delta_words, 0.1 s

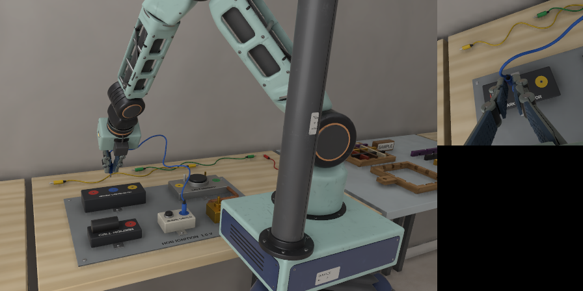R -274 400 981, -28 79 54, 91 4 42, 11. Base. Camera 524, 2 31 95, 100 -6 0

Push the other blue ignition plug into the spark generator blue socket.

R right 3 down 11 near 2 tipaway 2 ccw 2 tipright 1 close 5 B500500500
